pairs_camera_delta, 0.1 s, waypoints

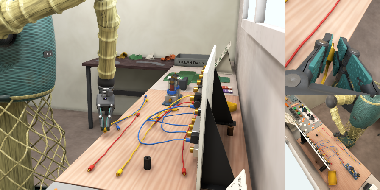R -164 134 1278, 4 88 -48, -100 1 -6, 13. Camera 527, 0 -96 -27

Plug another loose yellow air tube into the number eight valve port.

position x=+40 y=-60 z=-6 rotation rx=-0.4 ry=-7.8 rz=-2.3 grip=-13
